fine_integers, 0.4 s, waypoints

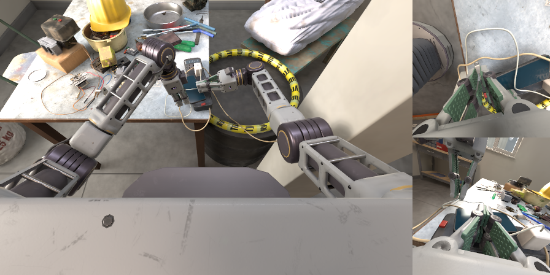R 666 23 810, -10 97 -23, 99 11 1, 0. L 589 97 817, 5 -19 -98, 97 22 1, 9. Camera 88 0 1412, 48 0 -88, 0 -100 0
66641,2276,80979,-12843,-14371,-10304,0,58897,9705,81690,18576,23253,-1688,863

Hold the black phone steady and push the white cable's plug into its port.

66197,2194,79186,-13129,-14513,-9997,0,58284,7242,82130,22047,20247,-2079,0
